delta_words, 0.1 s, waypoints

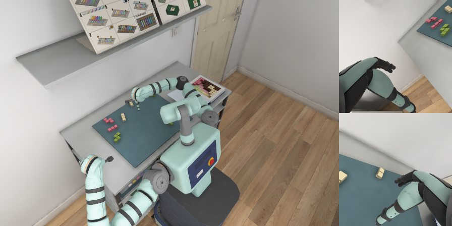R -181 1039 1019, 1 100 -1, -16 1 99, 81, tips 13 -9 104, 18 85 105, 3 87 105. L -343 938 477, 0 100 0, 79 0 -61, 81, tips 13 10 103, 18 -89 104, 3 -90 105. Base. Camera 1134, 2 74 67, 100 -3 0

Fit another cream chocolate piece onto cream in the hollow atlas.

R left 49 down 3 near 23 ccw 5t500501500i500501500m500500500 L right 0 cw 1 B500500500
